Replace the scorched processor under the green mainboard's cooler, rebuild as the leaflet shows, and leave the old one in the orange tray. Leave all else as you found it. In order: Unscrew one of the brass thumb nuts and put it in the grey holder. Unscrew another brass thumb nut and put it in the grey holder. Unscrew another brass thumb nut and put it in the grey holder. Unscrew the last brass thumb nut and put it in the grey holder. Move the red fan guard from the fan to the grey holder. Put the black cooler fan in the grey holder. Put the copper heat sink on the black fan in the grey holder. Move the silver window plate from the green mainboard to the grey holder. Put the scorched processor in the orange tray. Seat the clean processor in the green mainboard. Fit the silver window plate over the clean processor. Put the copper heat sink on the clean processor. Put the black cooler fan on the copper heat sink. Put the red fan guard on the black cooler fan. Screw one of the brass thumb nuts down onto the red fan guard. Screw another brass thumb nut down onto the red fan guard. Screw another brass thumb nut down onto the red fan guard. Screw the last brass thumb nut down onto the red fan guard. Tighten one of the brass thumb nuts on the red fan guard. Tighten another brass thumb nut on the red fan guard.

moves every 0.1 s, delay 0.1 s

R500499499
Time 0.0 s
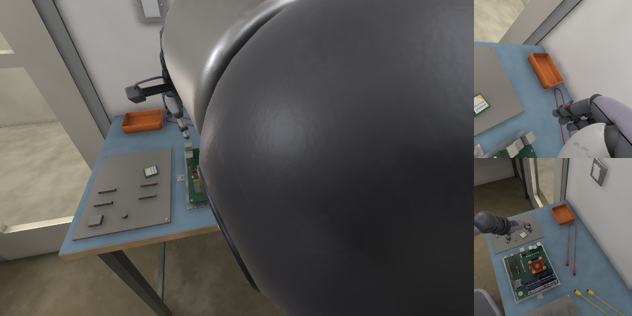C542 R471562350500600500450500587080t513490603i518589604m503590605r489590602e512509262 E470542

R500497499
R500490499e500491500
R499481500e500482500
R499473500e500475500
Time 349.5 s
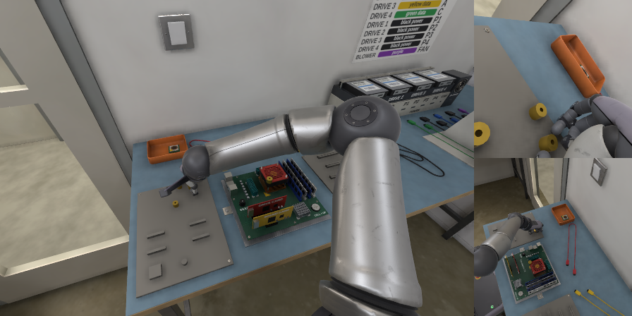C542 R470617351500600500455500589013t514521590i514557592m506536562r492534556e547540313 E470542

hold
Rt500505500i500495500
hold
Ri500495500
Ri500495500
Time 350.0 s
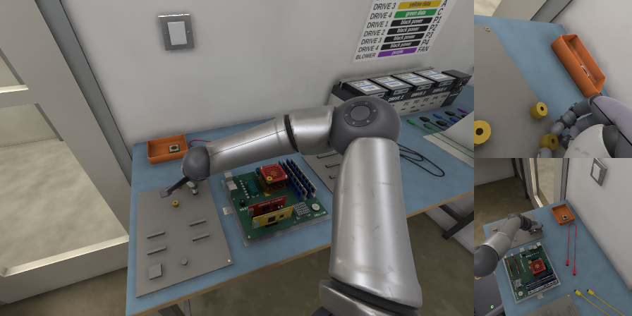C542 R470617351500600500455500589007t514525590i515553592m506536562r492534556e547541313 E470542

R499499499t500501500i500495500
Rt500502500i500497500
Rt500500499i500499499
Rt501502498i501497498m500500498r500500497
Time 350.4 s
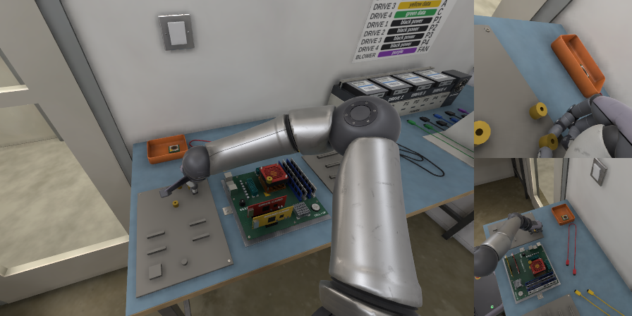C542 R470617351500600500455500589004t514526591i515550592m506536562r492534556e547541313 E470542

Rm500500497
Rt501504498i501496498
Rt500504499m500500497r500500498
Rm500500497r500500498
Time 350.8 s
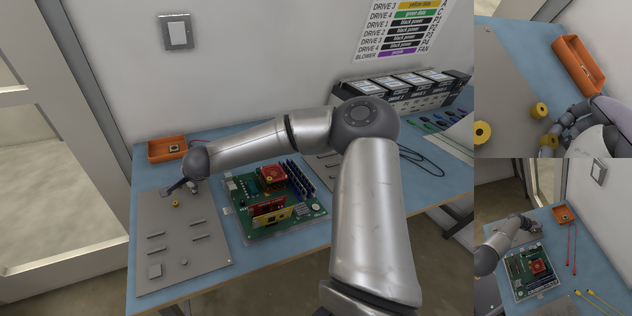C542 R470617351500600500455500589004t515526589i516549591m506536559r492534553e547541313 E470542

Ri500496499r500500498
Rm500500497r500500498
R500497499
R500492499
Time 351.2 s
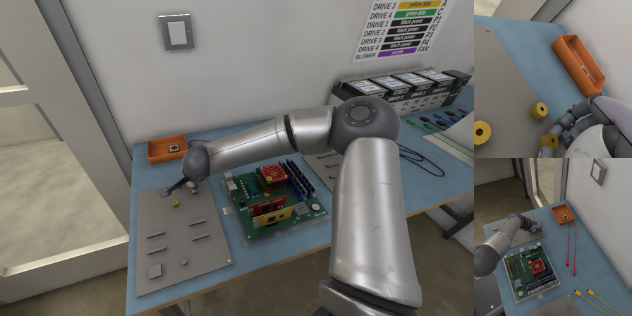C542 R470617351500600500455500589003t514526590i515549592m506536556r492534550e547541313 E470542

R499482499i501496498m500501499r500501499
R499470499
R502458500
R509449500
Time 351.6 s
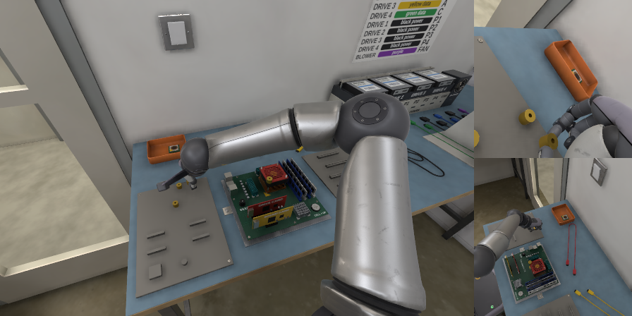C542 R470610351500600500455500589004t514526590i515549592m506537554r492535549e549539312 E470542

R522452502500499500500
R538465504500497500500
R551481507500496500500
R559492508500496500500
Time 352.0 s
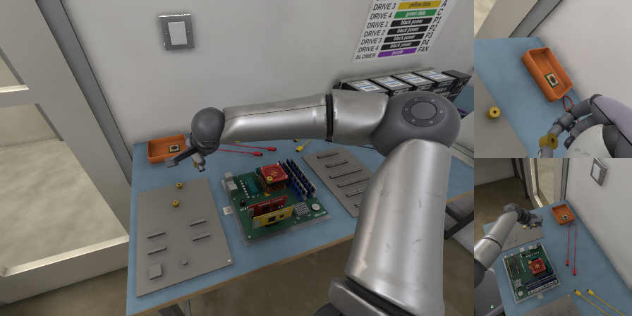C542 R480595352500600500453500588004t514526590i516549592m506537554r492535549e558536307 E470542

R561497508500496500500
R560499507500496500500e553549484
R559500507500495499500e547560485
R560501508499495499500e540566484
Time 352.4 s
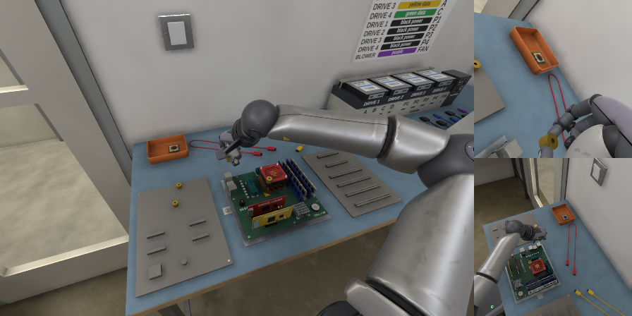C542 R501594355499600500448499586004t514526590i516549592m506537554r492535549e578548301 E470542

R560500509500496499500e531561482
R559500509500497499500
R552501507500497499500
R542503505500497499500
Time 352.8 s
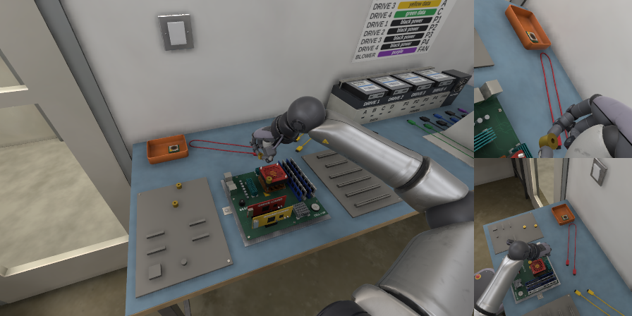C542 R522594358499600500444499583004t514526590i516549592m506537554r492535549e591570295 E470542

R528508504e507520489
R516513502e505512491
R507514501
hold
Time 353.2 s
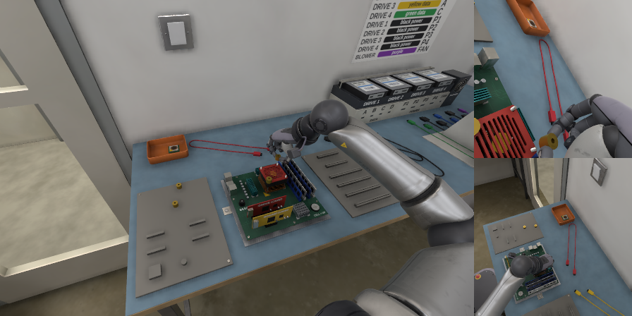C542 R532598359500600500442500581004t514526590i516549592m506537554r492535549e594579290 E470542

hold
hold
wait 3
Rt502503499r500501499
hold
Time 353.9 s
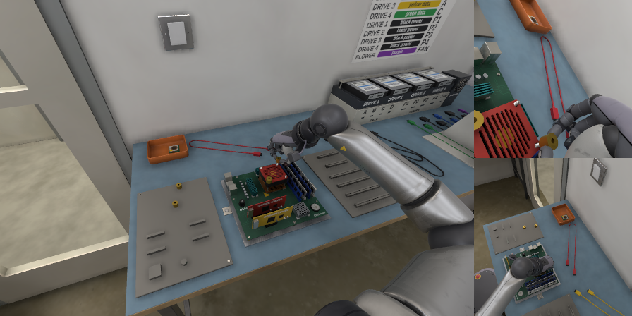C542 R532599360500600500442500581004t514526590i516549592m506537554r492535549e594580290 E470542

hold
R499502500
R499504500
R499506500
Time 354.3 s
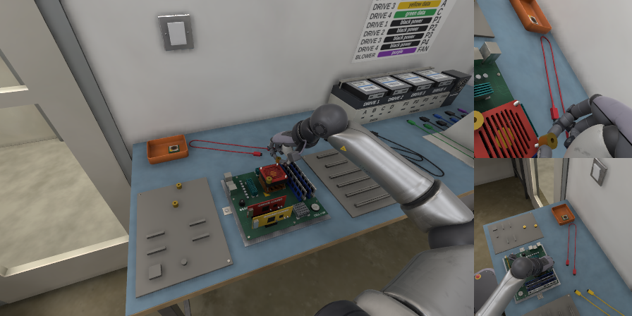C542 R532599360500600500442500581004t516526590i516549592m506537554r492536548e594580290 E470542

R499505499
hold
hold
hold
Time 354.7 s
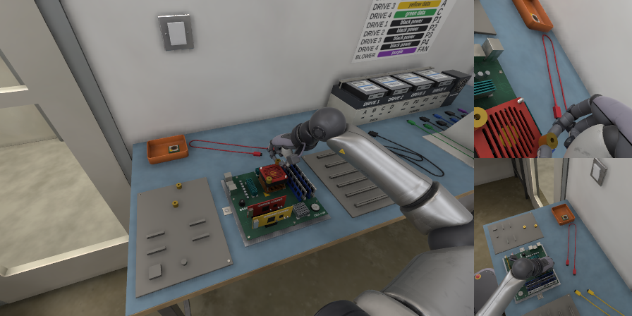C542 R532601360500600500442500581004t516526590i516549592m506537554r492536548e594581289 E470542

hold
R499501500t500506498i501493496
R499502500t500509497i501491495
Rm500500499
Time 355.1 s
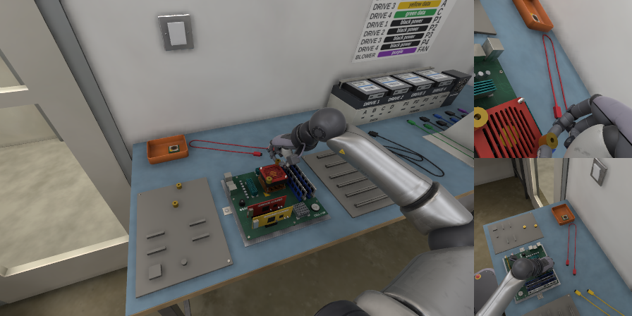C542 R532601360500600500442500581004t516526590i515548592m506537554r492536548e594581289 E470542

R499501499500501500500t501510496i502490494r500500499
R499500499500509500500m500501499
R500500498500518500500
R500500498500531500500
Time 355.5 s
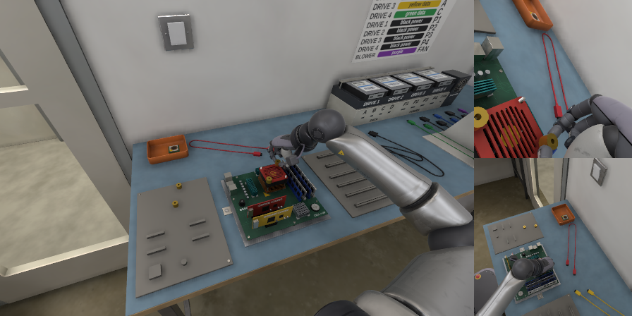C542 R532602360500600500444500583004t515527590i515549592m506537553r492536547e594581289 E470542

R500500498500543500500
R500501498499555500500
R500500498500563500500
R499500497500568500500
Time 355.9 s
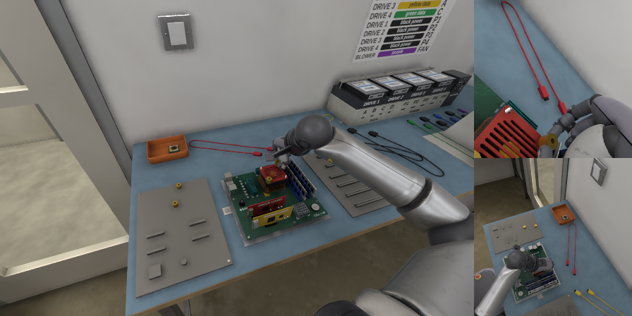C542 R532602359500600499488500599004t515527590i515549592m506538553r492536547e593577291 E470542

R499500498501569499500
R499500498500570499500
R498501498500570499500e451453530
R497501498500570499500e445450524
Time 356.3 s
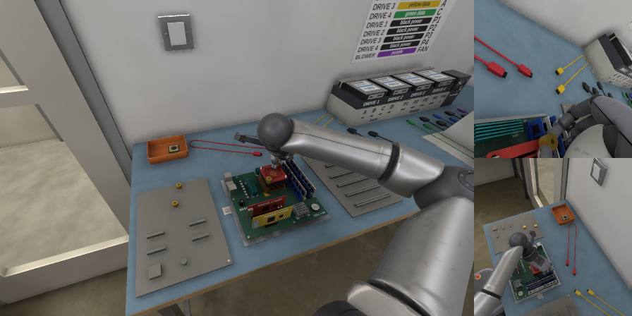C542 R533602359499600499566501575004t515527590i515548592m506538553r492536547e583560302 E470542

R498501498500570499500e441448516
R498501499500570499500e436450510
R498500499500570499500e435460507
R498500500500571499500e443477507
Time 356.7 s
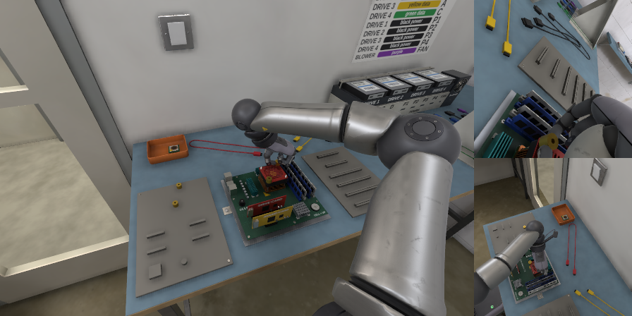C542 R532602358500600499600500500004t515526590i515548591m506538553r492536547e563542309 E470542

R498500500501571500500
R498500501501570500500
R498500501501570500500
R499500501500570500500
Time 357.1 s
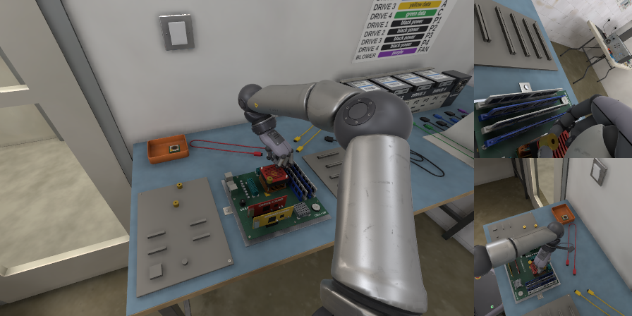C542 R532602358500600500565500424004t515526590i515548591m506538553r492536547e548539312 E470542

R499500501500570500500
R500500502500570500500e536518498
R500500502500570500500e551520491
R501500501500570501500e563524483
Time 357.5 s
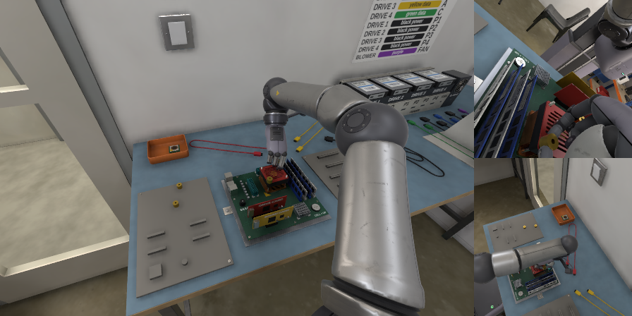C542 R531602359501600501485501401004t515526590i515548591m506538553r492536547e554544314 E470542

R501500501500570501500e566525474
R502500501500570501500e566531467
R502500501500569501500e562541463
R501500500500563501500e551551467
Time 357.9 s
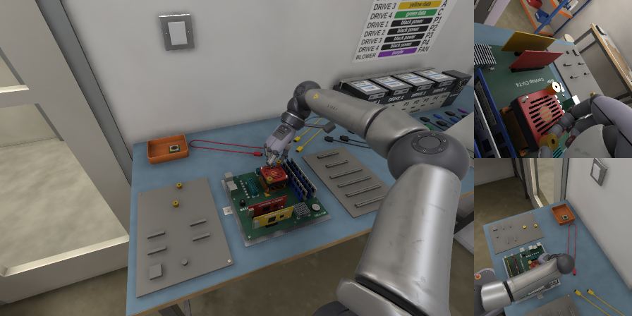C542 R531602359501600500416501446004t515527590i515549591m506538553r492536547e576552306 E470542

R501500500500554502500
R500499499500541502500
R500499499501528501500
R500499499501516500500
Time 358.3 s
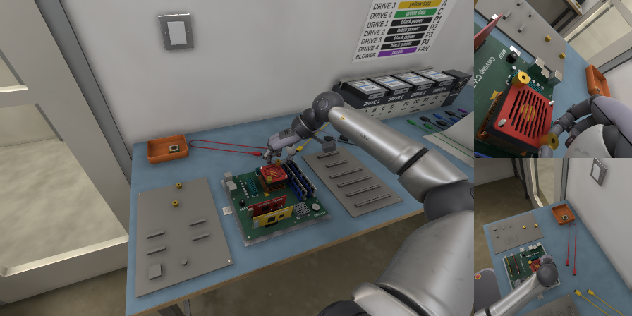C542 R532602360500600500401500512004t515527590i515549591m506538553r492536547e590568296 E470542

hold
hold
hold
Rt501507497i502492496
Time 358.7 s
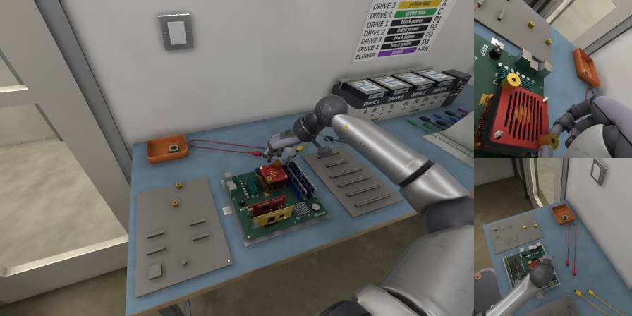C542 R532602360500600500403500526004t515527590i515549592m506538553r492536547e592573294 E470542

R500498499500498500500t500502499i500497499
R500498498500491500500t500499500i500501500
R499498498500481500500t500498500i499502500e493483509
R499499499500469500500t500496500i500503499
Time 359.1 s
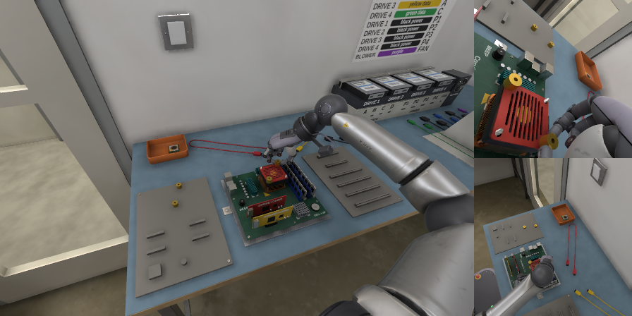C542 R532602360500600500402500519005t515526590i515550592m506538553r492536547e591572294 E470542

R498500499500457500500t500496500i500503499
R498499499500446500500t500498500e464466531
R498499498500437500500i500502500
R497499498500432500500i500502500m500499502r500499502
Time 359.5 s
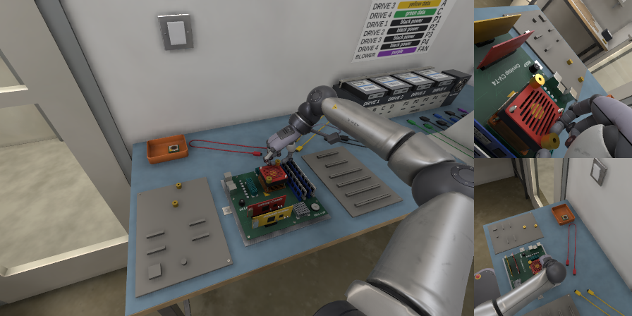C542 R532602359501600500406501466011t515523590i515554591m506538553r492536547e584561301 E470542

R497499498500431500500m500499505r500499504
R498499498500431500500i499501500r500499504
R499499498500431500500m500500505r500499505e455489519
R500499498500430500500m499500505r500499504e459481511
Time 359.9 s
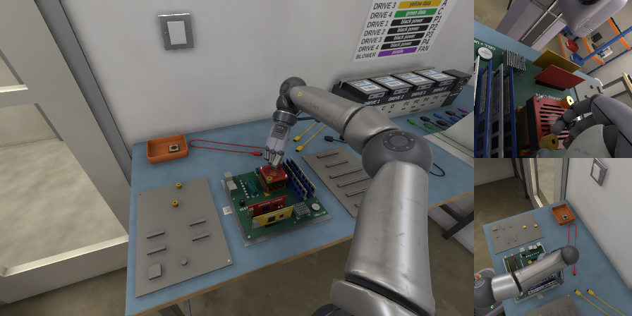C542 R531602359500600500464500407011t515523590i515556591m506537558r492535551e566554313 E470542

R500499498500430500500r500499503e466475503
R501498497500431499500r500500502
R502498497500431499500m500500501
R502499498500431499500e505482490
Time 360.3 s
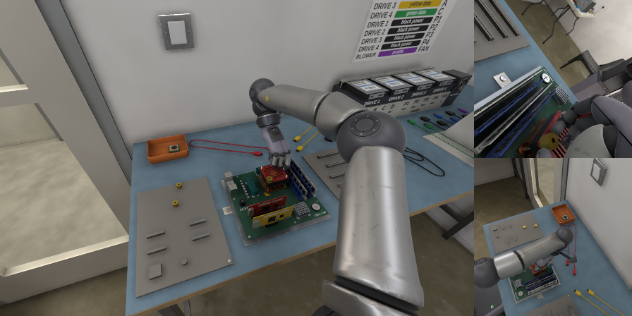C542 R532602358500600500547500412011t515523590i514556591m505537562r492534555e554547315 E470542

R502499499500430500500
R501499500500431500500
R501499499500431500500
R501499500500431500500
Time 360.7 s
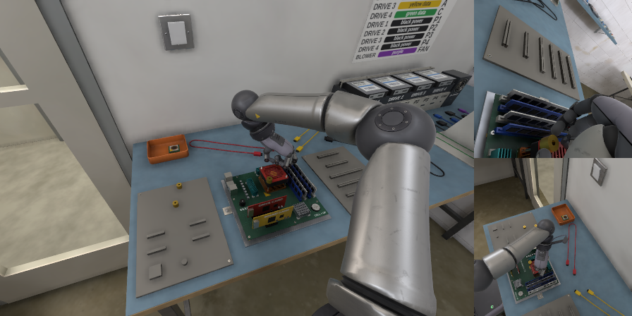C542 R532602358500600500597500478011t515523590i514556591m505537562r492534555e558542311 E470542

R500499500500431500500
R500499500500431500500
R499499500500431500500e558545476
R497499500500430500500e558575478
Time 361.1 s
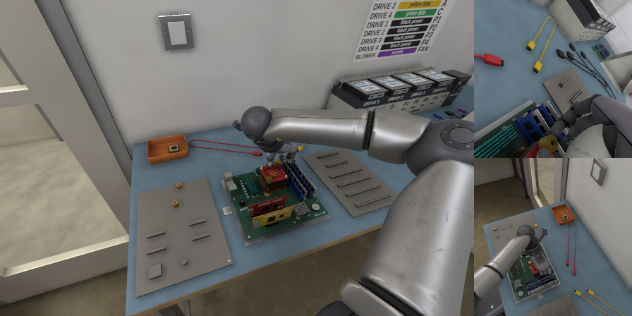C542 R533602359499600499581501559011t515523590i514556591m505537562r492534555e573544303 E470542

R498499501501431500500
R501499502501432500500
R501499501501433499500e524563474
R500500501501438499500
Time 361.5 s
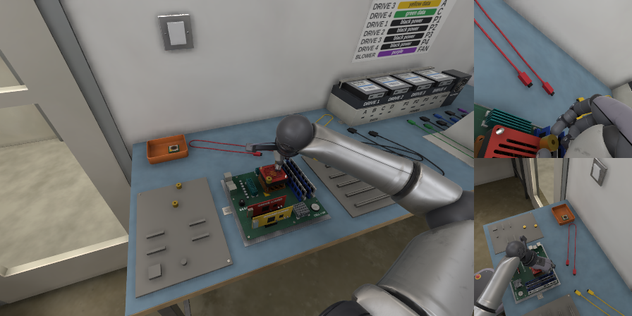C542 R532602359499600499509501600011t515523590i514556591m505537562r492534555e591570295 E470542

R500500501501447499500
R499499501501460500500
R499499500501472500500
R499499500501485500500
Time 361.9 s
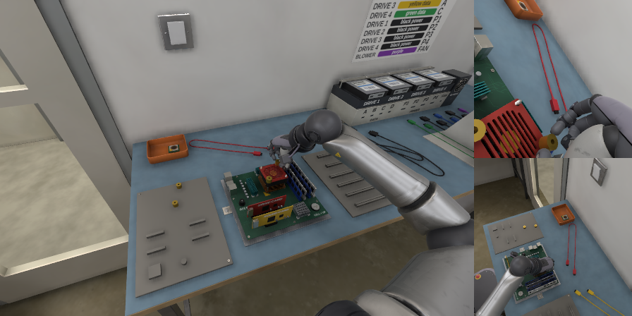C542 R532601360500600500449500586011t515523590i514556591m505537562r492534555e594581290 E470542

hold
hold
hold
R500500499499500500500t500504500i501496500
Rt500505500i501495500
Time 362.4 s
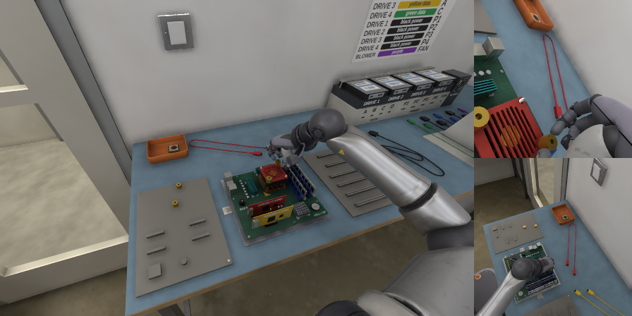C542 R532601360500600500442500581011t515523590i514556591m505537562r492534555e594582289 E470542

hold
R499500499500501500500t499501500i500495500
Rt499497500i500495500
R499500500500502500500t500499499i500499499
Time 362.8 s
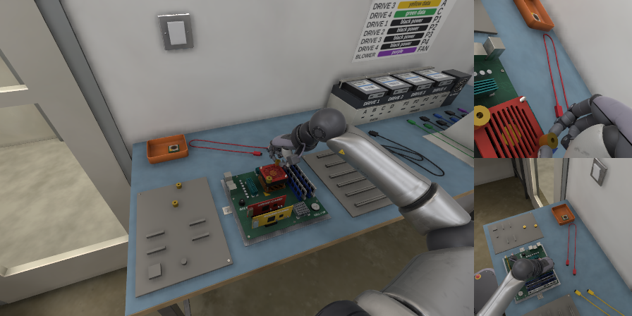C542 R532602360500600500442500582005t514526591i515551592m505537562r492534555e594582289 E470542

R499500500500509500500t501504498i501496497m500500499r500500499
R500500499500519500500t501508497i501493496m500500497r500500497
R500499498500532499500t501508497i502492496
R500499498500543499500t501509497i502491496m500500497
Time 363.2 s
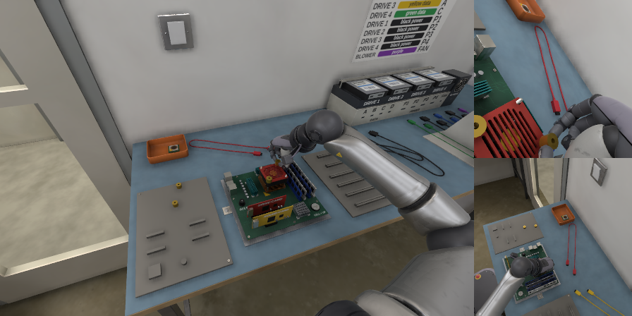C542 R532602360500600500455500589004t515527590i515549591m505537560r492534553e594581289 E470542

R500500498500554500500m500500497r500500498
R499500498500562500500r500500498
R499500498500567500500m500500497r500500498
R499500498500569499500r500500498
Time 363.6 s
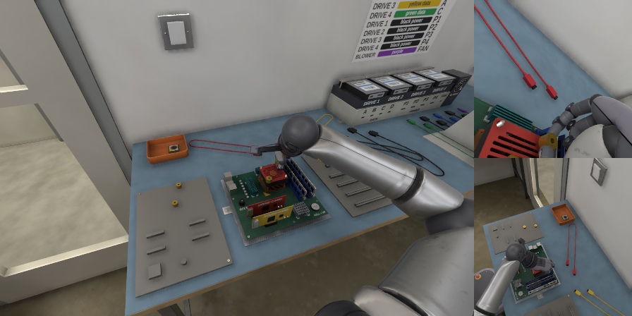C542 R532602359500600499520501598003t514527590i517549591m505537557r492534551e592573294 E470542

R499500498501570499500e457451533
R498500498500570499500t502509496m500500498r500500498e451454530
R498501498500569499500e445451524
R498501498499569499500e439447516
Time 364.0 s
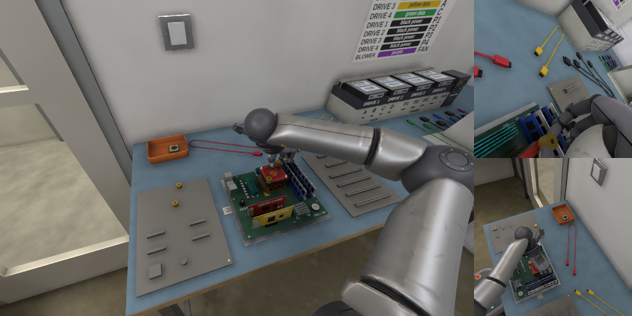C542 R533602359499600500587501550003t514527590i517549591m505537554r492534549e578556305 E470542

R498501499499570499500m500501499r500501499e435451510
R498500499500571499500e436463507
R498500500501571499500e443479507
R498500500501570500500
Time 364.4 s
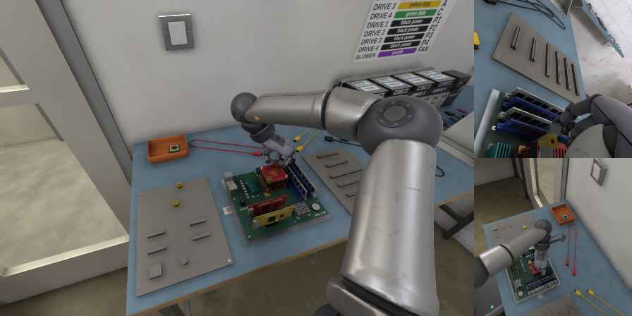C542 R532602358500600499594499467004t514527590i517549591m505538553r492535548e557538310 E470542

R498500501501570500500r499501499
R498500501501569501500
R499500501500569500500
R499500501500569501500
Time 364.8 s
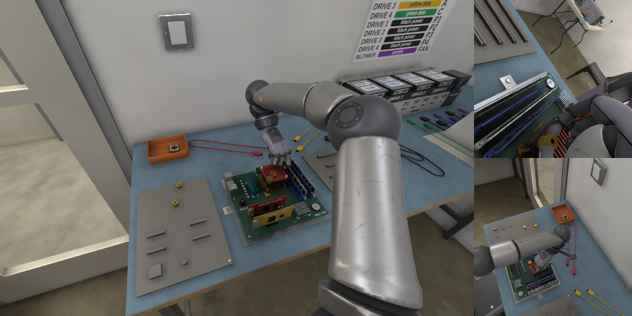C542 R532602358501600500537500407004t514527590i517549591m505538553r491536547e548540313 E470542

R500500501500570501500e537517499
R500500501500570501500e554521491
R501500501500570501500e565525483
R502500501500570501500e566524474
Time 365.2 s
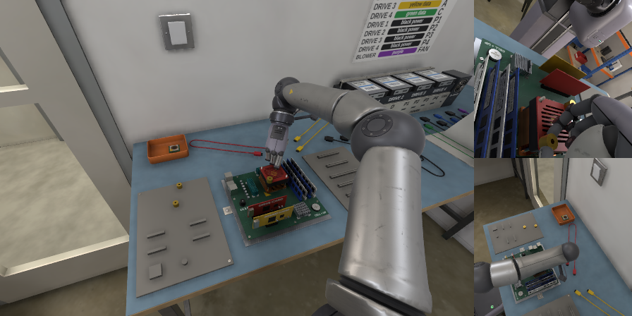C542 R531602359501600500455500411004t514527590i517549591m505538553r491536547e558546313 E470542

R502500501500571501500e566529467
R501501500500569501500e562542464
R501500500500562501500e552553467
R501500500501553501500
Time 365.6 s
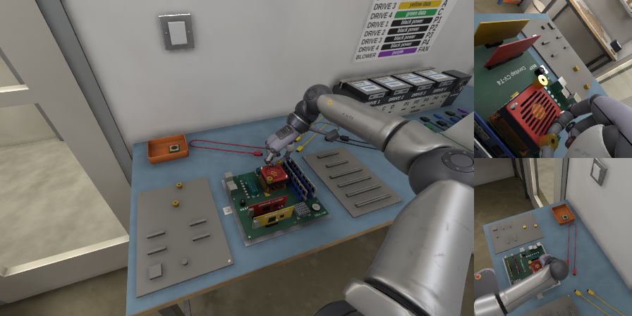C542 R532602359501600499403501475004t514527590i516549591m505538553r491536547e581555303 E470542

R501500499501541501500t504509495
R500499499501529501500
R500499499501516501500
hold
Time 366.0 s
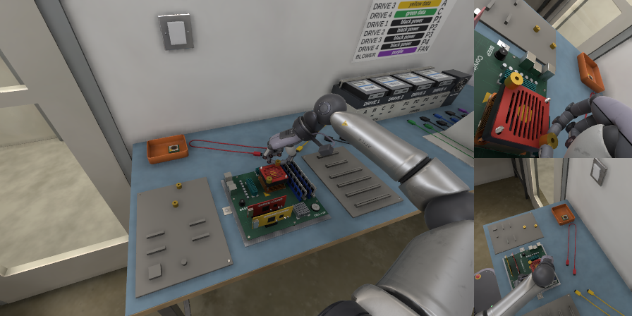C542 R532602360501600500403501523003t515527590i516550591m505538553r491536547e591571295 E470542

hold
hold
Rt501507497i500493497
R499498498500498500500t500502499i500497499
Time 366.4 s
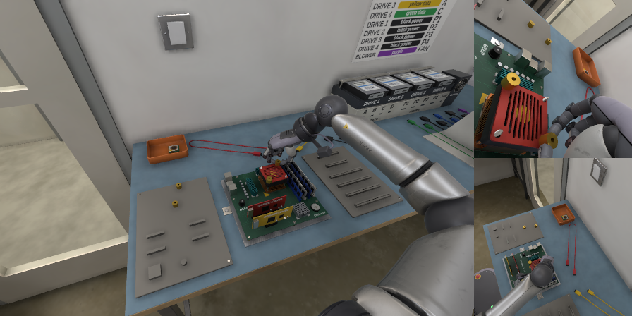C542 R532602360500600500403500526003t516527590i516550591m505538553r491536547e592573294 E470542

R499498498500490500500t500499500i500501500
R499499498500481500500t500498500i500502500
R499499499500468500500t500496501i500503500e485474516
R498499499500457500500t500496501i500503500
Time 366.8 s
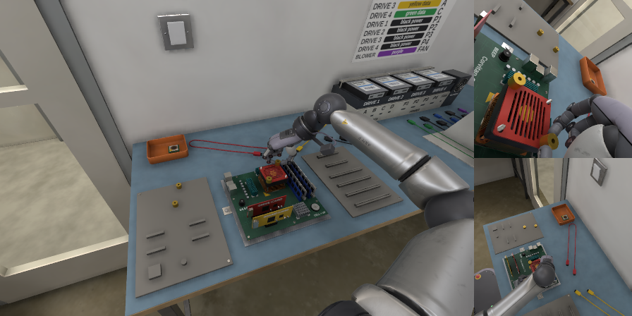C542 R532602359500600500401500511006t515526590i516552592m505538553r491536547e591570295 E470542

R498499499500446500500t500498500
R497499499500438500500
R498499498500433501500i500502499m500499504r500499504
R497499498500431501500i499502500m500500505r501498505
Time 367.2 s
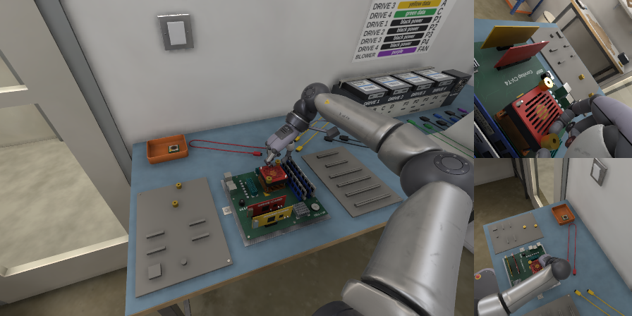C542 R532602359501600500415501447010t515523590i516554592m505538553r491536547e580558305 E470542

R498499498500430501500m500500505r501498506
R499499498500430500500t499500500m500500505r500499505
R500499497500430499500m500499504e459482511
R500499497500431499500m500499503r500500502e466474503
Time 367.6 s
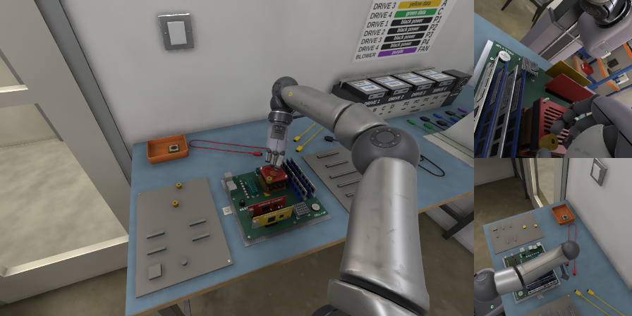C542 R531602359499600500485500401011t515523590i515556592m505537560r492534554e562554314 E470542

R501498498500431499500e473467495
R502498498500431500500m500500501
R503499499500431500500
R502499499500431500500
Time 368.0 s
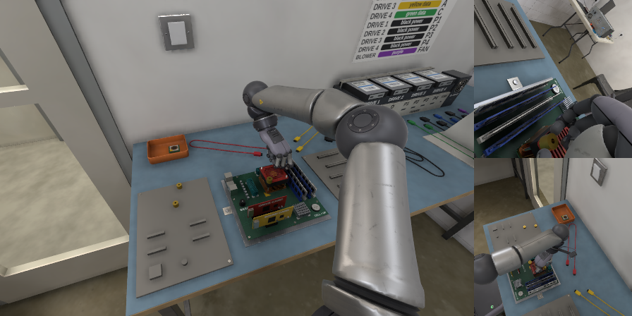C542 R532602358500600500564500423010t514523590i515556592m505536562r492534555e552544314 E470542

R501499499500430500500
R501498499500430500500e530489480
R501498499500431500500
R501499500500431500500
